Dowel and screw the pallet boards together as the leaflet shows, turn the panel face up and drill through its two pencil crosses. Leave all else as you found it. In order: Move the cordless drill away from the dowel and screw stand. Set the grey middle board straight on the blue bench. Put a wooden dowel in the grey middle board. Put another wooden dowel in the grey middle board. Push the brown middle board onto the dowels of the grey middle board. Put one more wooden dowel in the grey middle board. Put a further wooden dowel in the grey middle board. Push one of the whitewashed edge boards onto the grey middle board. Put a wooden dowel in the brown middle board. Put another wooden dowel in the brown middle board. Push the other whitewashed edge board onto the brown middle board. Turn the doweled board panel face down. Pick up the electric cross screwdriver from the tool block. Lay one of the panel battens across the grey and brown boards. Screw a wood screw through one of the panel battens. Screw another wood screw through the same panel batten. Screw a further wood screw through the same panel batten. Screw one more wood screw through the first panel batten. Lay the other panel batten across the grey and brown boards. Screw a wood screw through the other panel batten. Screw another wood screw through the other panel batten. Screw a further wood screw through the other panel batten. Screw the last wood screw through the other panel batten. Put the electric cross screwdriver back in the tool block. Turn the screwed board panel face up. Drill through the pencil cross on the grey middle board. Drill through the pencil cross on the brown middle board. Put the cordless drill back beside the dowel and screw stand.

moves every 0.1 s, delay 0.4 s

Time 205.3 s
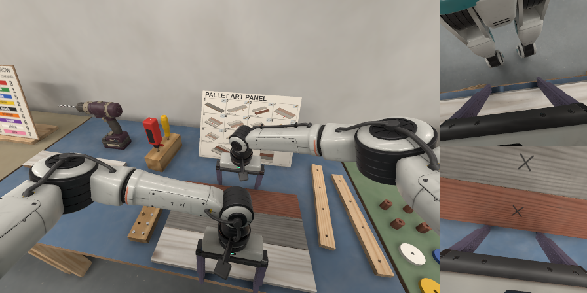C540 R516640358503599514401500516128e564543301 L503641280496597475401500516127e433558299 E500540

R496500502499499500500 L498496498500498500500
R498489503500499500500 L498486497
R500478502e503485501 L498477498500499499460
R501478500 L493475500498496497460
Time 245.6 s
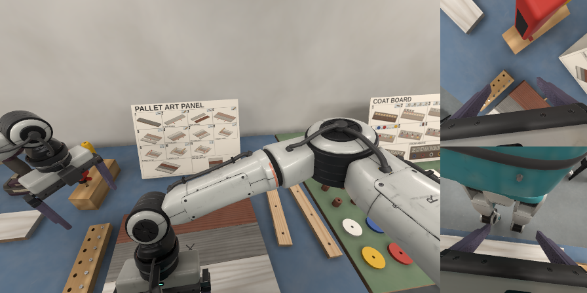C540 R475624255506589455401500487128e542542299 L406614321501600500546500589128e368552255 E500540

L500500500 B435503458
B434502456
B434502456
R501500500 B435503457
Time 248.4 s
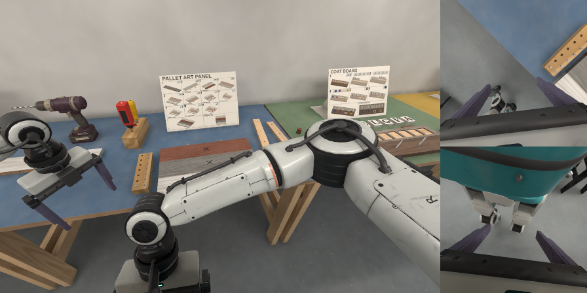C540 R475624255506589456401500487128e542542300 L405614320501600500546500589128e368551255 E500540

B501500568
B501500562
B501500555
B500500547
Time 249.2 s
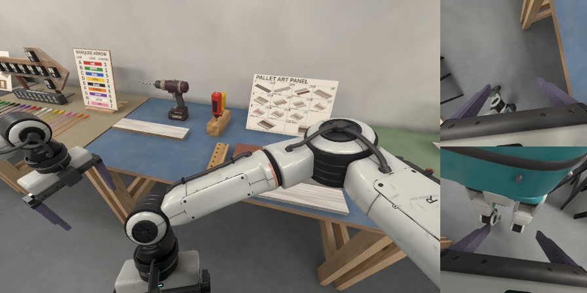C540 R475624255506589456401500487128e542542300 L405614320500600500545500589128e368551255 E500540

L501499500500501500500 B503500501
B511500494
B521500490
L500502502 B532500486
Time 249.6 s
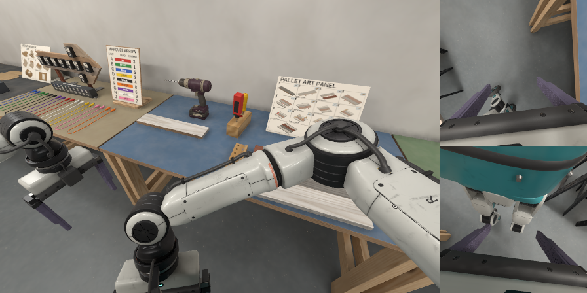C540 R475624255506589456401500487128e542542300 L405614321500600500545500589128e368552255 E500540

B541499481
B548499477
R501500501 L501500501 B555499475
L501500501 B560499473
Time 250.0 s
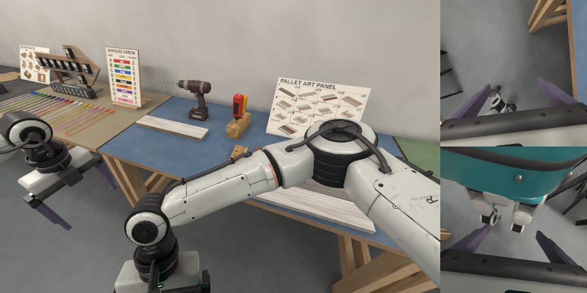C540 R475624255506590456401500487128e542542300 L405613321500600501546499589128e368552256 E500540

B563498470
B565498469
B566498469
B564498470
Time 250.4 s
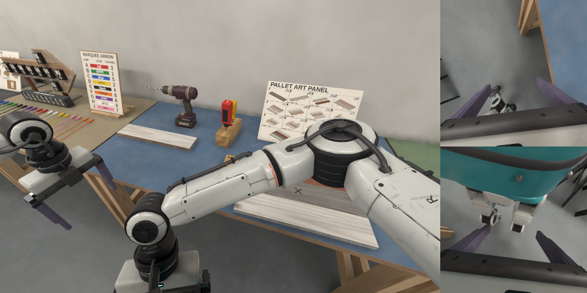C540 R475624255506590456401500487128e542542300 L406614321500600500546500589128e368552256 E500540

B561498472
B556498474
B550499476
B542499480
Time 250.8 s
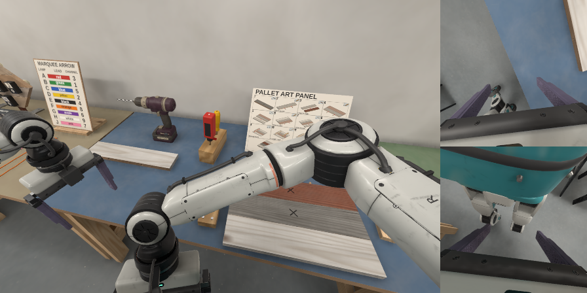C540 R475624255506589456401500487128e542542300 L406614321500600500546500589128e368552256 E500540

B534500484
L499499498 B525500488
B514500493
hold
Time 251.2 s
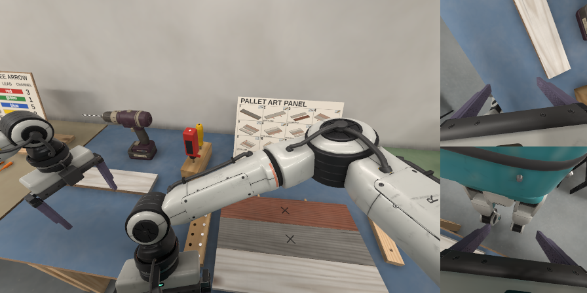C540 R475624255506589455401500487128e542542299 L406614321500600500546500589128e368552255 E500540

hold
hold
hold
hold
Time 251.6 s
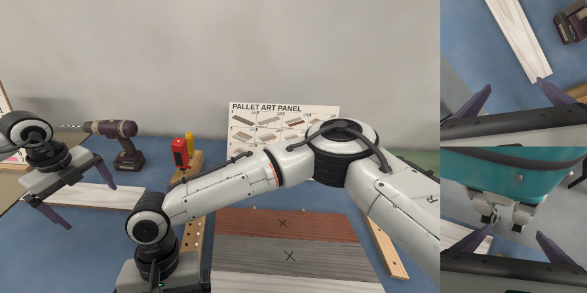C540 R475624255506589455401500487128e542542300 L405614321500600500546500589128e368552256 E500540

hold
L493502516500493500500
L485505533500486500500
L482507538500483500500
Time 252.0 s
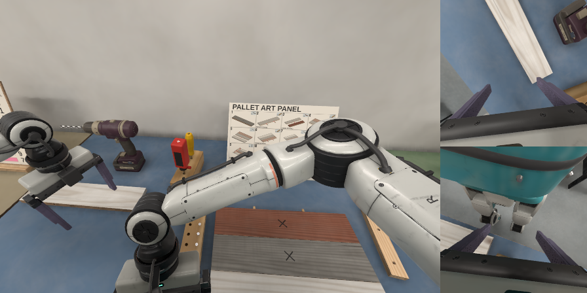C540 R475624255506589456401500487128e542542300 L405614321500600500546500589128e368552255 E500540

L482506538500483500500
L482505538501484501500
L483505536501485501500
L490504522501490501500
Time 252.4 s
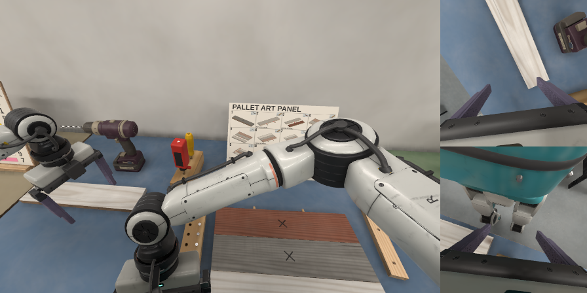C540 R475624255506589456401500487128e542542300 L402615328501600500536500593128e371553260 E500540

L497501508
hold
hold
L499500500
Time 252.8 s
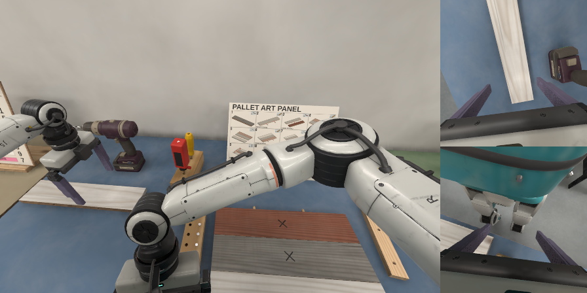C540 R475624255506589456401500487128e542542300 L395617344501600499513500599128e379555271 E500540

hold
hold
hold
L484512502500500500491
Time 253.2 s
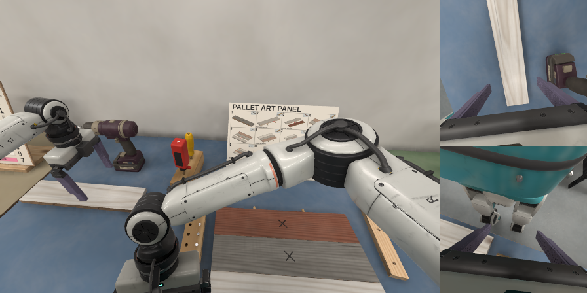C540 R475624255506589456401500487128e542542300 L394618346500600500509500600128e380555272 E500540

L468523503
L463528503
L464527503
L468525503500500500500
L474524502
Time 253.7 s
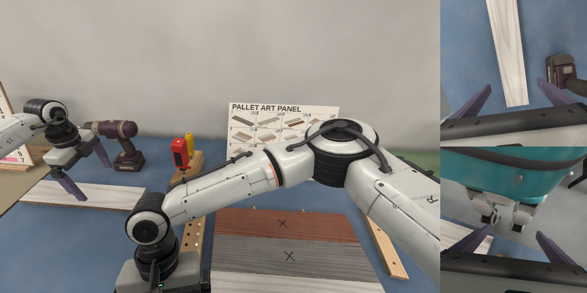C540 R475624255506589456401500487128e542542300 L391619346500600501510499600128e379555272 E500540

L484521502
L492519501
L497517501
L499514501
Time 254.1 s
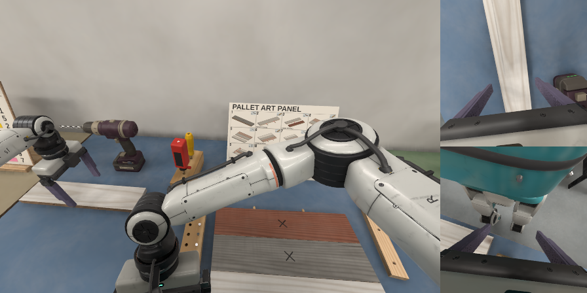C540 R475624255506589456401500487128e542542300 L375631348501600500509500600119e382558273 E500540

L500508500
hold
hold
L500500500500500500460
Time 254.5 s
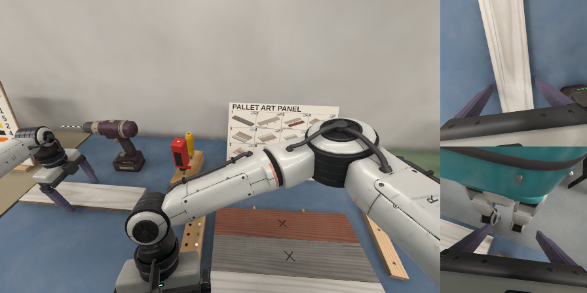C540 R475624255506589456401500487128e542542300 L371640348501600500510500600119e385560276 E500540

L500500500500500500460
L500500500500500500460
L500500500500500500460
L500500500500500500460
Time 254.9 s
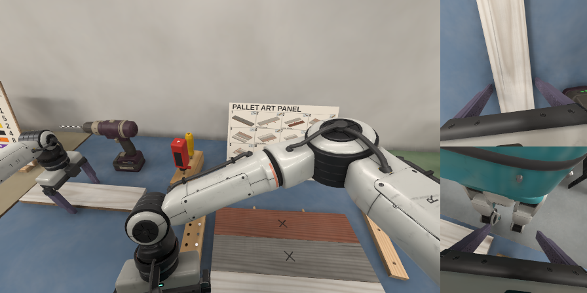C540 R475624255506589456401500487128e542542300 L371642348500600500509500600119e385561276 E500540

L500500500500500500490
L500500500500500500490
L500500500500500500490
hold
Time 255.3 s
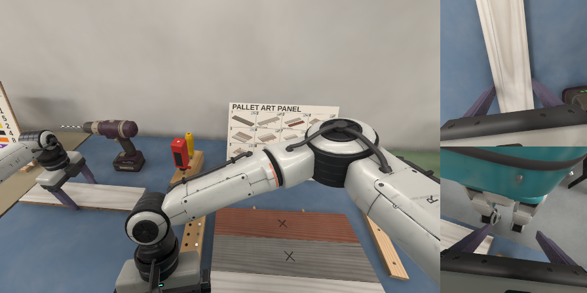C540 R475624255506589456401500487128e542542300 L371642348500600500510500600095e385561276 E500540

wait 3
R512490513505495502500 L500487500
R525479526510491503500 L502473500500499499500
R529475530512490504500 L508464501500497498500
R529475529511489504500 L516461502500496496500
R529476529511489503500 L524459503500494493500
R528476529511489503500 L529457503500492491500
R528475529511489504500e534475494 L532457502500492490500
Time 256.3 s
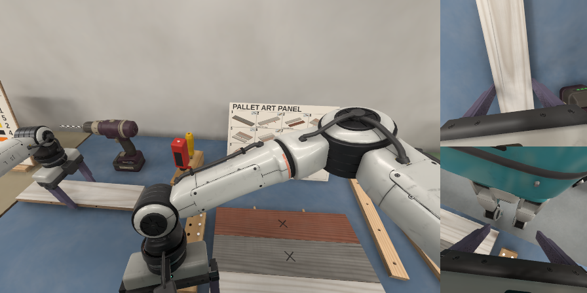C540 R481619261506593463402499481128e548536301 L371637348501600500509500600095e383559274 E500540

R528475530512489504500e535475491 L534457502499492490500
R528475530512490503500e535479489 L535458502499492490500
R526477527510491503500e534484488 L536460502499492490500
R515486516506494502500 L538462502498492491500
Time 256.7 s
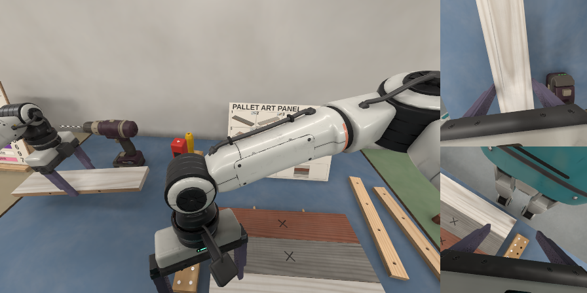C540 R493608274505598481407497464128e562525301 L381620349510599501499499600095e381554274 E500540

R505496505 L540464503497493493500
L541469504497493496500
R500500500 L543473506497492498500
L544476508497493501500
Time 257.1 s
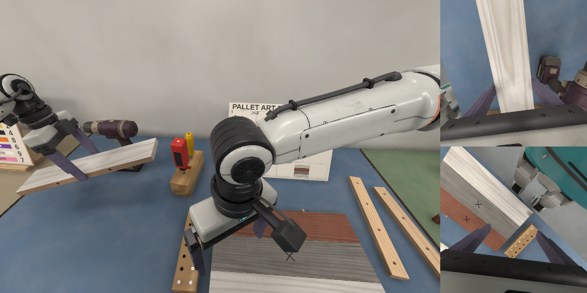C540 R504598286501600497413499451128e579515296 L394604350523597502487501599095e381550275 E500540

L544478512497493504500e524485523
L543481515498492508500e528478525
L542481517499492509500
L541481518499492510500
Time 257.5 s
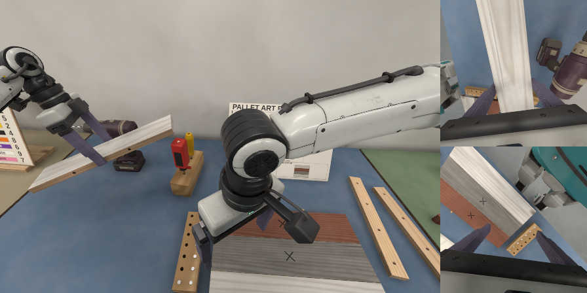C540 R507596288499600500415500448128e581515295 L412589351531595501475507597095e385547280 E500540

L540482520499492511500
L540481521500492512500
L537482519501493511500
L522488512501496507500
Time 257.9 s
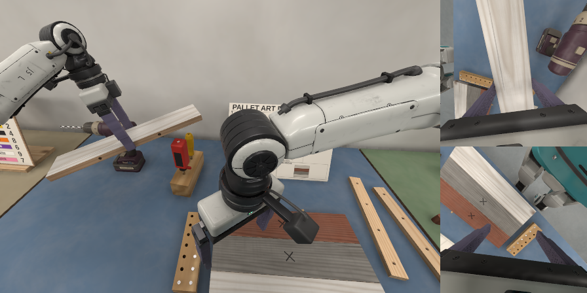C540 R507596288500600500415500448128e580515295 L431581357522598500462509592095e398539291 E500540

L506496504
hold
L499500500
hold
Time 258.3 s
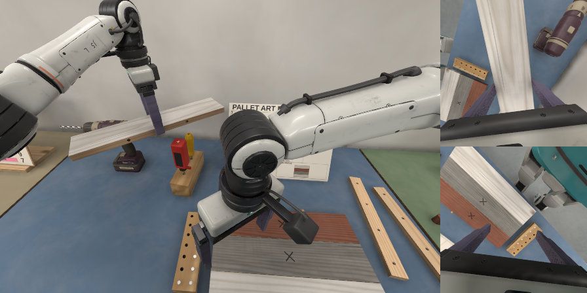C540 R507596288500600500415500448128e580515295 L449573365504600499450503586095e423528300 E500540

B498500493
B496500481
B495500468
L502498499 B493500456
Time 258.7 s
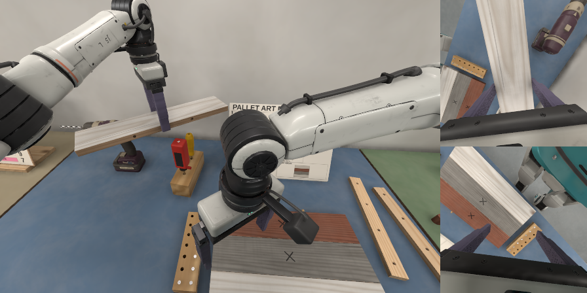C540 R507596288500600500415500448128e581515295 L452571367500600500448500585095e427527300 E500540

R501500500 L502498500500500501500 B491500446
B490501438
B489501432
L501499500 B489501428
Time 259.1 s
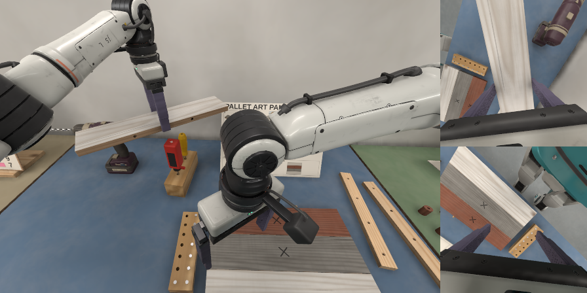C540 R507596288500600500415500448128e581515295 L453571367501600500448500585095e427527300 E500540

R501500499 B488501426
B488501428
B489501432
B491500438
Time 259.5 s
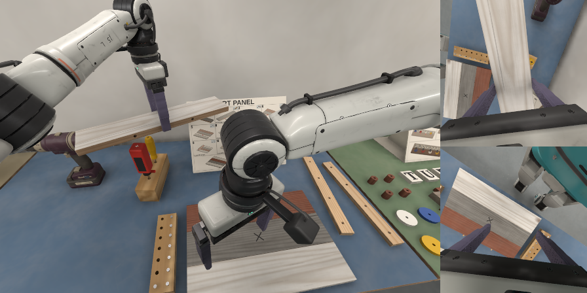C540 R507596288500600500415500448128e581515295 L453571367500600500448500585095e428526300 E500540

B492500447
L499499500 B493500457
R499500500 B495500469
B497500481
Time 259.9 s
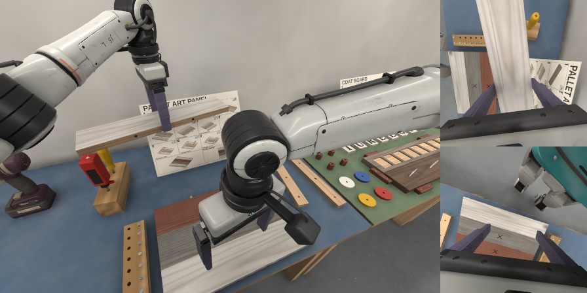C540 R507596288499600500415500448128e581515295 L453571368500600500448500585095e428526301 E500540

L498499500
R499500500
hold
hold
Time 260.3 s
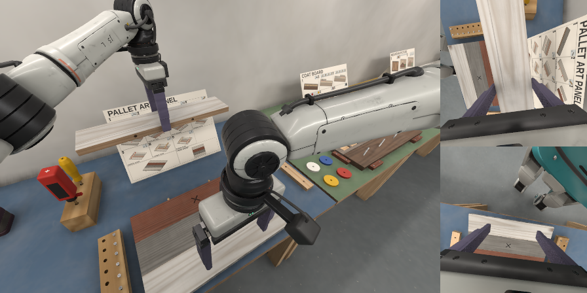C540 R507596288499600500415500448128e580515295 L453571368500600500448500585095e427527301 E500540

hold
R500501500 L500499500
R500505500e500505500 L500503500e500504500
R500511500e500512500 L500510500e500511500
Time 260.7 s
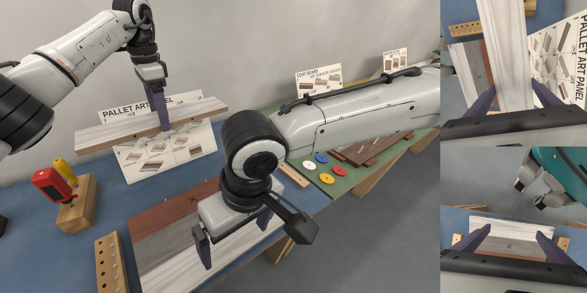C540 R507596288500600500415500448128e580515295 L453571367500600500448500585095e427527300 E500540

R500518500e500518500 L500518499e499518500
R500523500e500522500 L500523499e499522500
R500526500e500524501 L500525500e499524500
R500523499e500522501 L500521500e500521500
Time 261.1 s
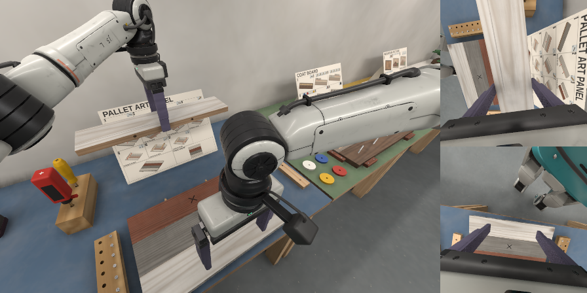C540 R507597288500600500415500448128e580515295 L453572368500600500448500585095e427527300 E500540

R500518499e500518500 L500516500e501517500
R500517499e500518500 L500515499e500517500
R500517500e500517500 L500515499e500517500
R500518500e500517500 L500516500e500517500
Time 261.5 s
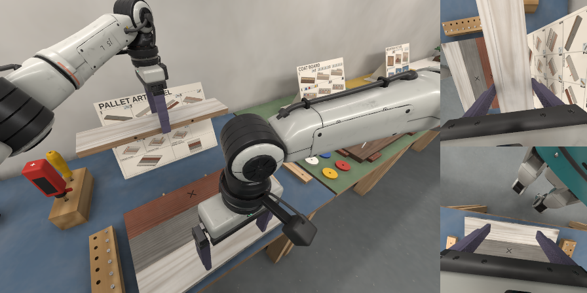C540 R507598288500600500415500448128e580516296 L453573367500600500448500585095e426528300 E500540

R500516500e500516500 L500515500e501515500
R500516499e500516499 L500515500e501515500
R500519500e500519500 L500517499e500518500
R500519500e500520500 L500517499e500518500
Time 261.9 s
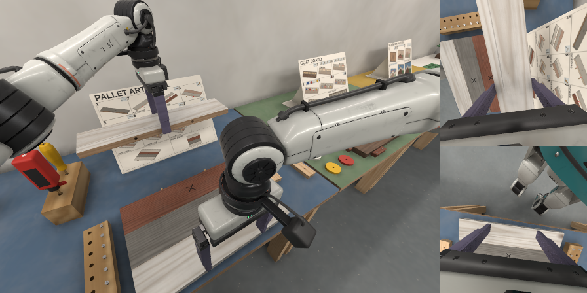C540 R507598288500600500415500448128e580516296 L453573367500600500448500585095e426528300 E500540

R500514500e501517499 L500513500e502516500
R500507500e501511499 L500506500e503509500
hold
hold
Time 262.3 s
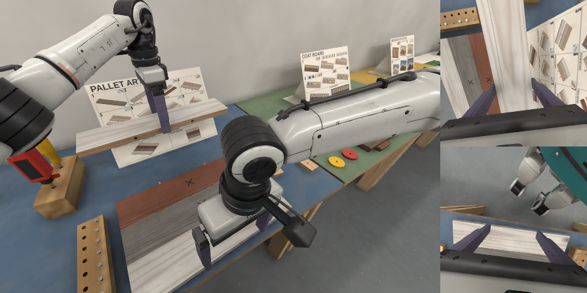C540 R506598288500600500415500448128e580517296 L452573368500600500448500585095e426529300 E500540

hold
hold
hold
R500514497 L500514500
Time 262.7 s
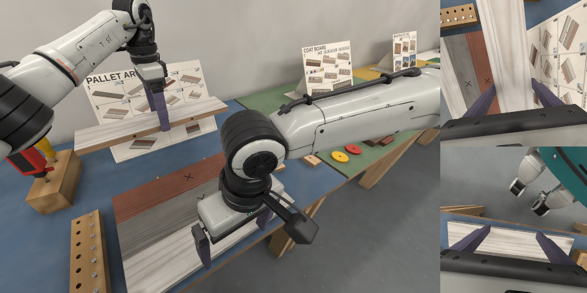C540 R506596288499600500415500448128e580515295 L452571367500600500448500585095e427527300 E500540

R500526496 L500528500
R500527498 L499534499
R500523500 L499532499
R499519501 L499532499
